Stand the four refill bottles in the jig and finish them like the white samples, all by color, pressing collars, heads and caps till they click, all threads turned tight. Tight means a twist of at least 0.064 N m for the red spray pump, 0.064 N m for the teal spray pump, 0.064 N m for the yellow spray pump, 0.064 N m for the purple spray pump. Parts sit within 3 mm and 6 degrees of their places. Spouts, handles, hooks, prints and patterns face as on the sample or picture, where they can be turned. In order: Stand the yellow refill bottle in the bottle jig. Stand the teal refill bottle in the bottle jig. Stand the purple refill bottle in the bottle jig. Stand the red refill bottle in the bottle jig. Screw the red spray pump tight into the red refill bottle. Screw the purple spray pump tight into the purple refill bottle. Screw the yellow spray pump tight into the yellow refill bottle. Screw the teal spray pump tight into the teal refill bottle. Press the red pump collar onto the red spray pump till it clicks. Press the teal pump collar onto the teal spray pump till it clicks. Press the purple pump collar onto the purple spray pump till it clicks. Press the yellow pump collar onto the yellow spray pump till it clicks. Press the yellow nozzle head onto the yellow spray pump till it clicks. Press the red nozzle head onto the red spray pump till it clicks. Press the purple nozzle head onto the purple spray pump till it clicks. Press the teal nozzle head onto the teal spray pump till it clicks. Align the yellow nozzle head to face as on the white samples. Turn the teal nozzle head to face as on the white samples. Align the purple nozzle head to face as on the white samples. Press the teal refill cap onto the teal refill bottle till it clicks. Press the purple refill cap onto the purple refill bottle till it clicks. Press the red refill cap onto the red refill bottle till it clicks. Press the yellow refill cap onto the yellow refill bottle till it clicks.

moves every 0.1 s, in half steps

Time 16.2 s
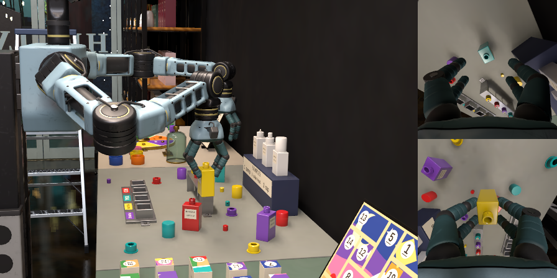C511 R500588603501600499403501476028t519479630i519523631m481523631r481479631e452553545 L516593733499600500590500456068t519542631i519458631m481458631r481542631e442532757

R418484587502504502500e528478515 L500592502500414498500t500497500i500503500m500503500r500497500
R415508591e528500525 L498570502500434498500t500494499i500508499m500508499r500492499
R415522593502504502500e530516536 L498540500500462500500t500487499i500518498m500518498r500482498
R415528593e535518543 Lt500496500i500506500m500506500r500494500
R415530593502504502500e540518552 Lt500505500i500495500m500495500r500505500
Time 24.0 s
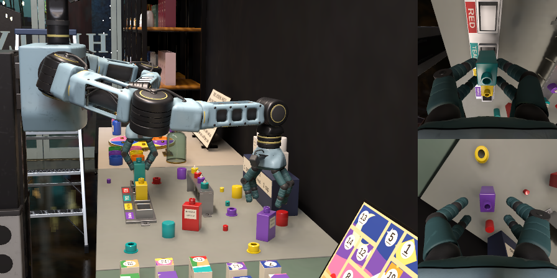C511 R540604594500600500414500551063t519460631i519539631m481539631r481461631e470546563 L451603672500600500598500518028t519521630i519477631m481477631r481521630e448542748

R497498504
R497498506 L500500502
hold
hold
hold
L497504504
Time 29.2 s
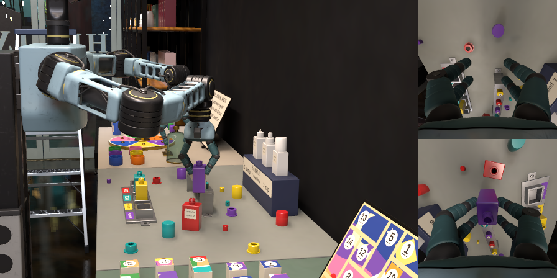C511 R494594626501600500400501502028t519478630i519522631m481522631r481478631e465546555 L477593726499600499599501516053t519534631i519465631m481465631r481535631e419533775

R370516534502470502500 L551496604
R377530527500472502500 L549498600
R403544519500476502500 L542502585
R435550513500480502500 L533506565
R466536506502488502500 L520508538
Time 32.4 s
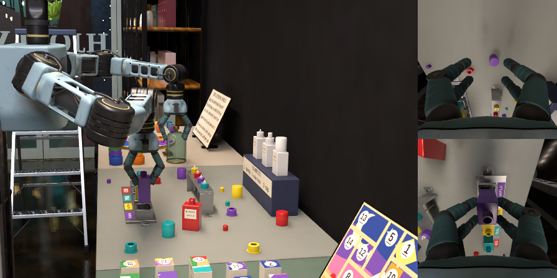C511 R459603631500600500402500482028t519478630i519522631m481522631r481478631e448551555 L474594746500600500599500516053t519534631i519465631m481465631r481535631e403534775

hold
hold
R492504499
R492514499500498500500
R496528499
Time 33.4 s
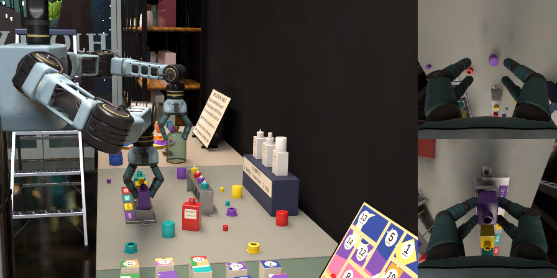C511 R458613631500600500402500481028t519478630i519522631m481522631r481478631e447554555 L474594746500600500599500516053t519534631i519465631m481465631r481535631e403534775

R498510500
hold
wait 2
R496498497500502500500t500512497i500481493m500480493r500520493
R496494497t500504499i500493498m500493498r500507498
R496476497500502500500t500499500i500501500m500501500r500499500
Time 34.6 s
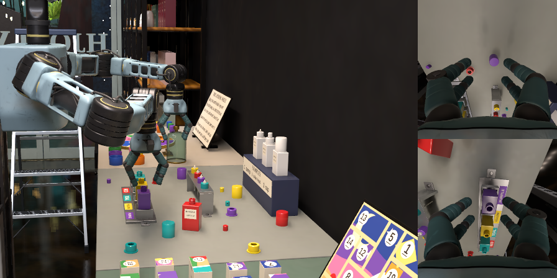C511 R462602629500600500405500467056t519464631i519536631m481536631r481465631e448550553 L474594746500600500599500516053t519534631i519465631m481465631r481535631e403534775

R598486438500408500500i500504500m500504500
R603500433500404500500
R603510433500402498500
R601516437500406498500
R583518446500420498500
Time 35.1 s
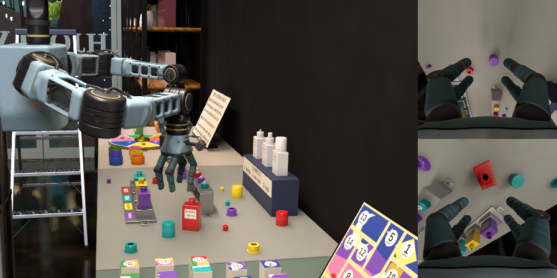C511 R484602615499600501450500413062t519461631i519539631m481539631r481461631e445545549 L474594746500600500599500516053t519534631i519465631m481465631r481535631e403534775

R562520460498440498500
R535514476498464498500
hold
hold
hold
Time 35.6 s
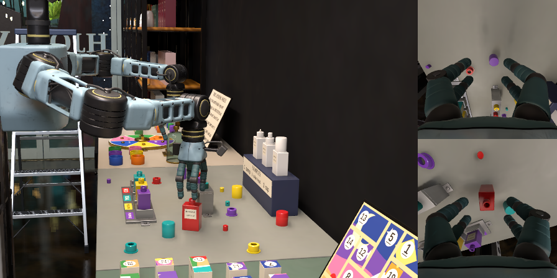C511 R493604609499600500476500403062t519461631i519539631m481539631r481460631e446545549 L474594746500600500599500516053t519534631i519465631m481465631r481535631e403534775

R498500500500500498500
R498500500
hold
R498500500t500505501i500495500m500495500r500505500
R498508500
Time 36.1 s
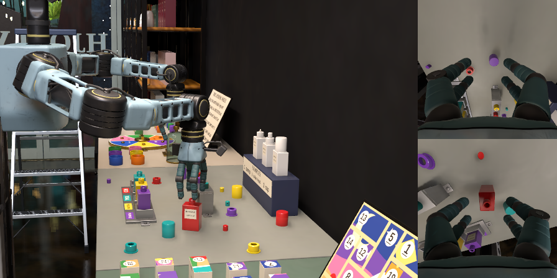C511 R493605610500600500476500403058t519463631i519538631m481538631r481462631e445545549 L474594746500600500599500516053t519534631i519465631m481465631r481535631e403534775

R498520500t500505500i500495500
R500530500500498500500t500505500i500495500m500495500r500505500
R500538502t500505500i500495500m500495500r500505500
R500538502t500505500i500495500m500495500r500505500
R500536502t500505500i500495500m500495500r500505500
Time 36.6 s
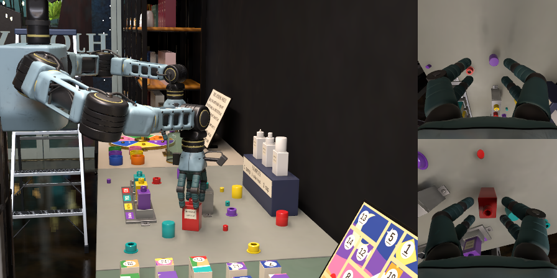C511 R493612610500600500477500403044t519471631i519531631m481531631r481469631e446547550 L474594746500600500599500516053t519534631i519465631m481465631r481535631e403534775

R498528500t500505500i500495500m500494500r500505500
R498518500t500505500i500495500m500494500r500506500
R498510500t500505500i500495500m500494500r500506500
R498506500t500505500i500495500m500494500r500506500
Rt500505500i500495500m500499500r500506500
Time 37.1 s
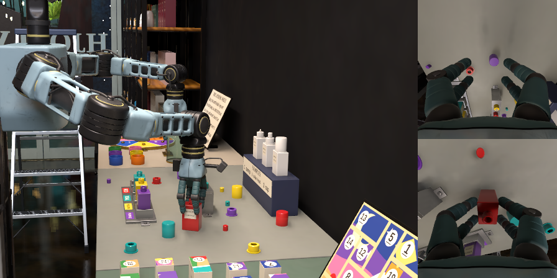C511 R493615610500600500477500403032t519477631i519525631m481524632r481476631e446549551 L474594746500600500599500516053t519534631i519465631m481465631r481535631e403534775

Rt500501500i500499500r500503500
R498502498t500507498i500490497m500489497r500510497
Rt500513495i500479493m500478492r500519493
Rt500518493i500472489m500471488r500526489
R498496500r500526489
R497474506500506500500m500473489
R493450517500512500500
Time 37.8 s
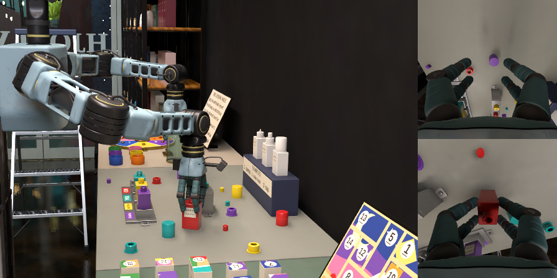C511 R493614611500600500475500403028t519479631i519524631m481523631r481479631e446549551 L474594746500600500599500516053t519534631i519465631m481465631r481535631e403534775

R486430546500522500500e523480518
R477426575500530500500
R470436598500536500500
R464450609500538500500
R461462615500538500500
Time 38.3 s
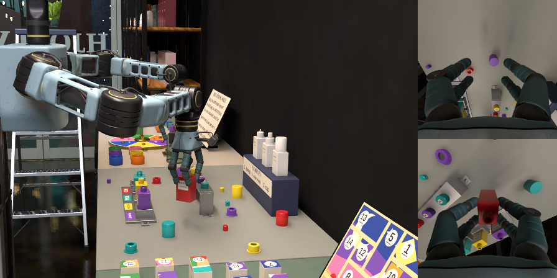C511 R488601626500600500455500411028t519479631i519524631m481523631r481479631e453546558 L474594746500600500599500516053t519534631i519465631m481465631r481535631e403534775

R457468616500538500500
R453472616502538500500
R450472613502536500500
R444472610502536500500
R438472607500538500500
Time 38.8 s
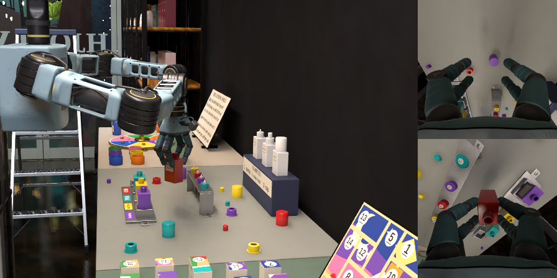C511 R477594655500600500430500429028t519479631i519524631m481523631r481479631e461548578 L474594746500600500599500516053t519534631i519465631m481465631r481535631e403534775

R434472606502538500500
R431472602502538500500
R426474599502538500500e510476595
R422478596500538500500e504474594
R419488593500538500500e495482597
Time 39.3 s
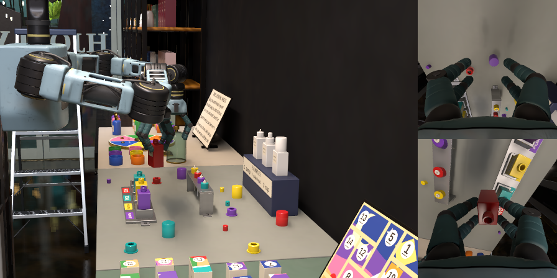C511 R461589678500600499412500452028t519479631i519524631m481523631r481479631e464545600 L474594747500600500599500516053t519534631i519465631m481465631r481535631e403533775

R417504591502536500500
R425534580502536500500
R438562564502536500500
R459576539502532500500
R476570518502526500500
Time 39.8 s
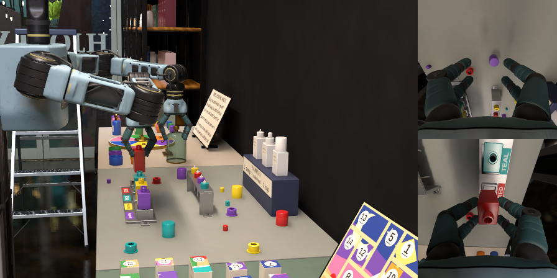C511 R448599693500600499403500477028t519479631i519524631m481523631r481479631e460549617 L474594747500600500599500516053t519534631i519465631m481465631r481535631e403533775

R491546503
hold
R499506496
hold
hold
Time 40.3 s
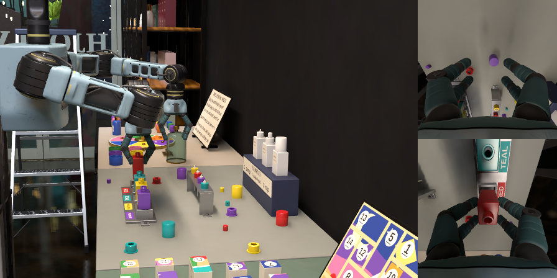C511 R447603693500600500402500482028t519479631i519524631m481523631r481479631e459552618 L474594746500600500599500516053t519534631i519465631m481465631r481535631e403533775

R496504497
R497510495500498500500
R497524495
R499534496
R499540496
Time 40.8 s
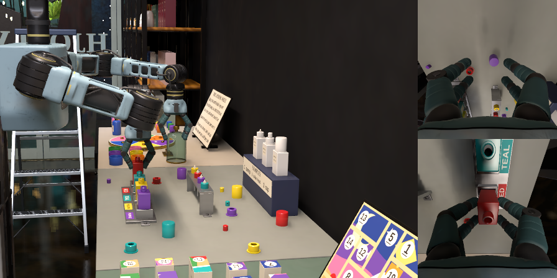C511 R447608693500600500402500481028t519479631i519524631m481523631r481479631e458553617 L474594747500600500599500516053t519534631i519465631m481465631r481535631e403533775

R499538496
R498528498
R498518498
R496510497
hold
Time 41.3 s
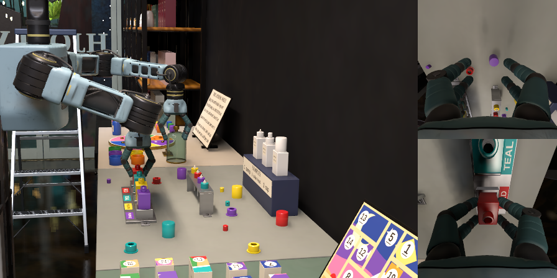C511 R447614693500600500402500481028t519479631i519524631m481523631r481479631e457556617 L474594747500600500599500516053t519534631i519465631m481465631r481535631e403533775

hold
Rt500512496i500479493m500479493r500519493 L498498498500502500500r500500501
R498494498t500504499i500493498m500493498r500507498 Lt500495500i500508500m500508500r500492500
R498476498t500499500i500501500m500501500r500499500 Lt500498500i500503500m500503500r500497500
R499452496t500497500i500503500m500503500r500497500 L499500494500498500500t500493500i500510499m500510499r500490499
R501434484t500495500i500505500m500505500r500495500 L505500472t500501500i500499500m500499500r500501500
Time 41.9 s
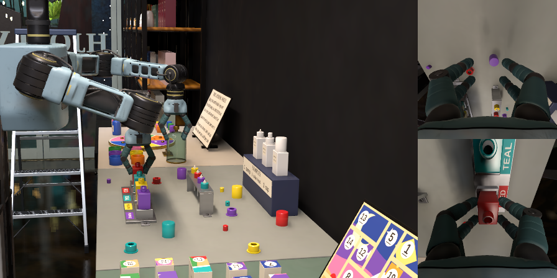C511 R447610693500600500402500481032t519477631i519526631m481525631r481476631e458555617 L474594746500600500599500516045t519531631i519470631m481470631r481530631e403533775

R504426464t500490500i500509500m500509500r500490500 L514502446t500501500
R510436433i500506500m500507500r500492500 L523504415
R515450403t500495500i500503500m500504500r500495500 L531506394
R519468381 L533506382
R518478373 L533506380
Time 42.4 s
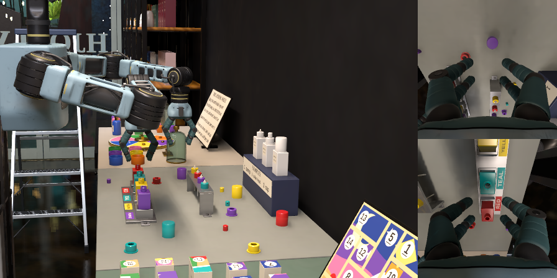C511 R450597678500600501402500481048t519468631i519532631m481532631r481468631e463550603 L479595729499600500599501516047t519532631i519469631m481468631r481532631e415535769

R519484371 L533508382
R516486373 L533508382
R516486373 L533506382
R518488373 L533506382
R518490373 L533506382
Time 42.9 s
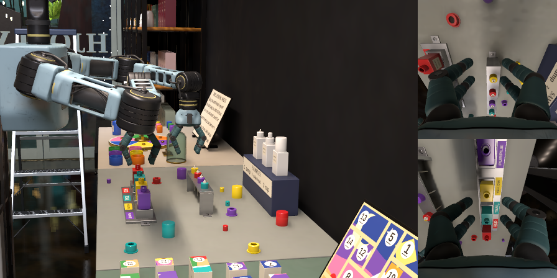C511 R454594651500600501402501481048t519468631i519532631m481532631r481468631e460548574 L487597703499600500599501516047t519532631i519469631m481468631r481532631e431537754

R518494375 L533508382e557502409
R515498393 L531510382
R511504417 L530512388
R504504452 L527514405
L520516430
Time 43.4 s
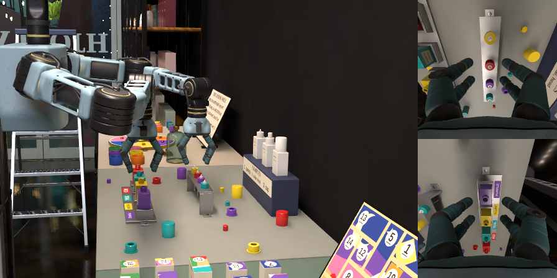C511 R458594629500600501402500481048t519468631i519532631m481532631r481468631e449544553 L495600677499600500599501516047t519532631i519469631m481468631r481532631e442538732

R498500498498498500500 L511512461
hold
hold
hold
hold
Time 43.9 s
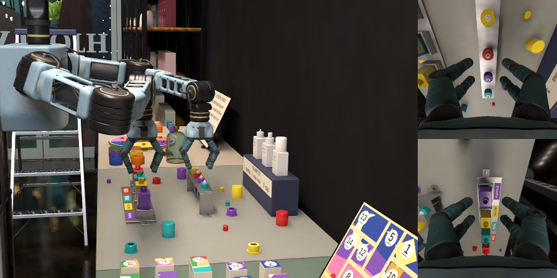C511 R458594628500600500402500480048t519468631i519532631m481532631r481468631e449544553 L496602672500600500599500516047t519532631i519469631m481468631r481532631e443539727

hold
hold
L497498504
R497500504
L497498504
hold
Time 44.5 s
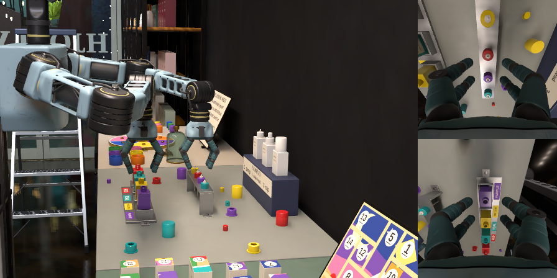C511 R458594629500600500402500480048t519468631i519532631m481532631r481468631e449544553 L496601673500600500599500516047t519532631i519469631m481468631r481532631e443539727

hold
L497510504t500495500i500505500m500505500r500495500
L497522504
L497534504t500495500m500505500r500495500
L497536504t500495500i500505500m500505500r500495500
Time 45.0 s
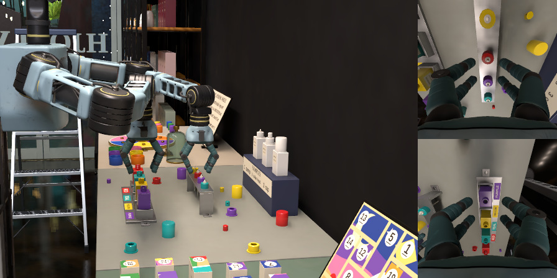C511 R458594629500600500402500480048t519468631i519532631m481532631r481468631e449544553 L496606673499600500599501516038t519527631i519473631m481473631r481527631e443541727

L497530504t500495500i500505500m500505500r500495500
L498522502t500495500m500505500r500495500
L498514502t500496500i500504500m500505500r500495500
L498508502t500496500i500504500m500505500r500495500
L498504502t500496500i500504500m500505500r500495500
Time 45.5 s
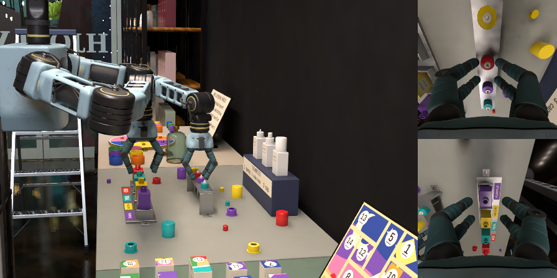C511 R458594629500600500402500480048t519468631i519532631m481532631r481468631e449544553 L496610673500600500599500516024t519520631i519479631m481480631r481520631e443543727

Lt500496500i500504500m500505500r500495500
Lt500496500i500504500m500505500r500495500
Lt500501500i500499500m500505500r500495500
Lt500501500i500499500m500505500r500495500
Lm500505500r500495500
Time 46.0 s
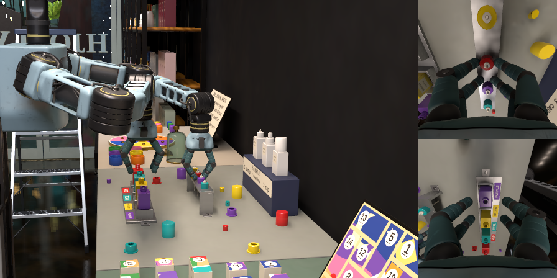C511 R458594629500600500402500480048t519468631i519532631m481532631r481468631e449544553 L496610673500600500599500516023t519518631i519480631m481487631r481513631e443543727

Lm500505500r500495500
Lm500505500r500495500
Lm500505500r500495500
Lm500505500r500495500
Lt500497499i500505498m500504498r500496498
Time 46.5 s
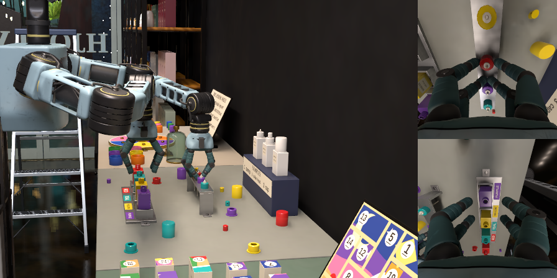C511 R458594629500600500402500480048t519468631i519532631m481532631r481468631e449544553 L496610673500600500599500516023t519518631i519480631m481493631r481507631e443543727

Lt500490497i500515495m500513493r500487493
Lt500498500i500502500m500503500r500497500
L498496502t500495498i500508498m500509496r500491496
L498478502t500489495i500518493m500518490r500482490
L498456502t500484493i500525489m500525485r500475485
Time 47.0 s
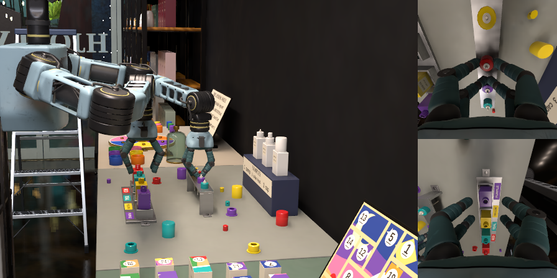C511 R458594629500600500402500480048t519468631i519532631m481532631r481468631e449544553 L497608673500600500599500516017t519515630i519482631m481495631r481505631e443543727

L498438502500500502500
L496430501i500525488
L491428505500492502500
L478432508500480502500
L451440522500454502500
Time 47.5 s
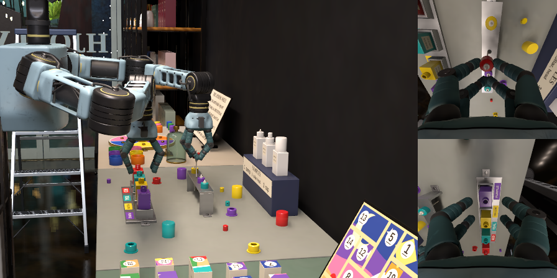C511 R458594628500600500402500480048t519468631i519532631m481532631r481468631e449544553 L495594674499600499597501524016t519515630i519483630m481495631r481505630e443536729

L421452535500430502500
L401462545500414502500
L390470550500406502500
L385474553500404502500
L383478552500404502500
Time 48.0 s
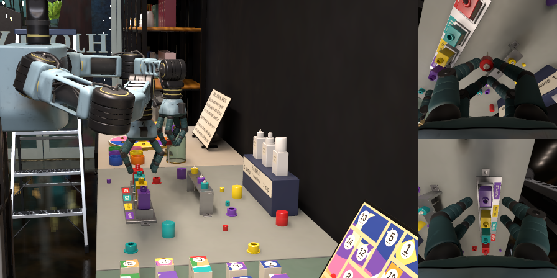C511 R458594629500600500402500480048t519468631i519532631m481532631r481468631e449544553 L473586684500600498562501579016t519515630i519483630m481495631r481505630e435533748

L383484554499406504500
L385492551499410504500
L405506544499424504500
L429518532499440504500
L460520517499464504500
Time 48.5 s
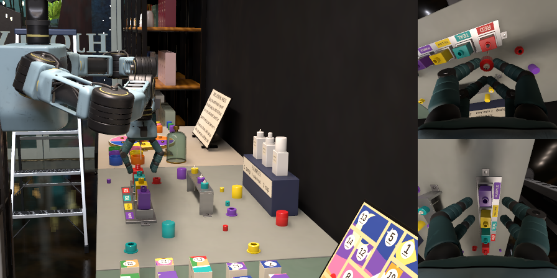C511 R457594629500600500402500480048t519468631i519532631m481532631r481468631e449544553 L452586693501600497508503600016t519515630i519483630m481495631r481505630e422534764

hold
Lt500489496i500521491m500521488r500480488
Lt500494498i500513495m500514493r500487493
Lt500496499i500511496m500511495r500489495
Lt500495499
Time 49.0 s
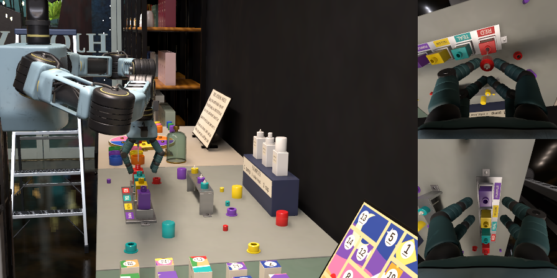C511 R458594629500600500402500480048t519468631i519532631m481532631r481468631e449544553 L451587693500600497504503600018t519517630i519483630m481494631r481506631e420535765

Li500510496
L496500499502498500500
L492504499502496498500
L492518499501494496500
L492538501501494496500e495510503
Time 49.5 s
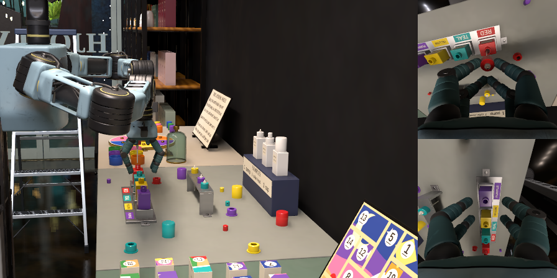C511 R458594629500600500402500480048t519468631i519532631m481532631r481468631e449544553 L451589693501600498502502600018t519517631i519483630m481494631r481506631e420535765

L496554501500492498500e498516500
L498564502500494498500
L500566500500494498500t500491497i500512496m500514493r500486493
L498566502500494498500t500489496i500515494m500517491r500483491
L498554502500494500500t500488495i500517493m500519489r500481489
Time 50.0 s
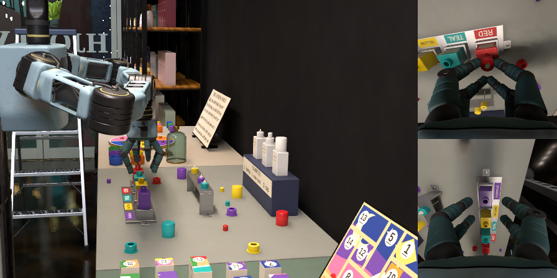C511 R458594629500600500402500480048t519468631i519532631m481532631r481468631e449544553 L451603694502600499497501600017t519516631i519483630m481495631r481506631e420540764

L496538499t500487495i500520492m500521488r500479488
L496522499t500486494i500522490m500523486r500477486
L498508500t500491497i500515495m500516492r500484492
Lt500495499i500509497m500511495r500489495
Lt500493498i500512496m500514493r500486493
Lt500491497i500515494m500517491r500484491
Lt500489496i500517493m500519490r500481490
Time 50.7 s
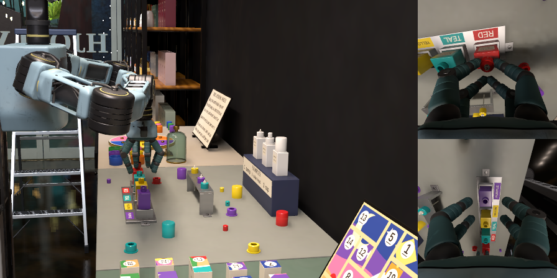C511 R458594629500600500402500480048t519468631i519532631m481532631r481468631e449544553 L451607694502600498495502600017t519516630i519483630m481495631r481506631e420542764

L498502498500520498500t500488495i500519491m500521488r500480488
L497502493500554498500t500487495i500520491r500479488
L496500487500592500500t500489496i500519492r500480489
L493500484500618500500i500518492m500519489e514488490
L491500484500634500500i500517493r500481490e514486492
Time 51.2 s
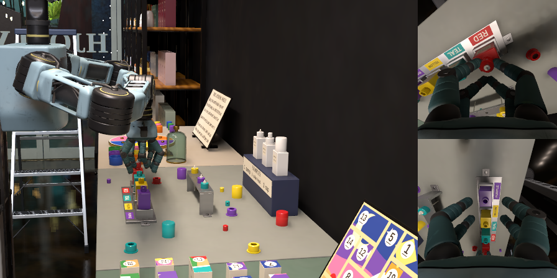C511 R458594629500600500402500480048t519468631i519532631m481532631r481468631e449544553 L450607692501600498540502592016t519515630i519483630m481495631r481505631e421542763

L486500485500640500500t500490496m500519490e514482492
L484502489500642500500m500518490r500482490
L481500493500642500500
L478500496500640500500
L478500498500640500500
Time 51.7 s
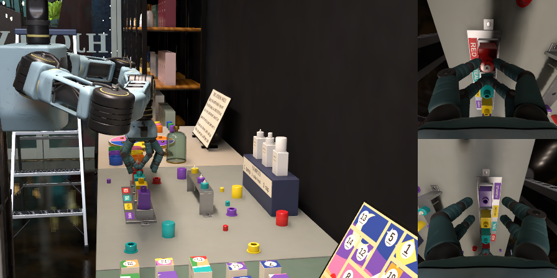C511 R458594629500600500402500480048t519468631i519532631m481532631r481468631e449544553 L447607690499600498600502508016t519516630i519483630m481495631r481505631e423539762

L479502502500640500500
L481502507500642500500t500490497i500516494r500482491e499484504
L482500511500640502500e497484506
L485500514500640502500e497482504
L489500516500640500500e495482505
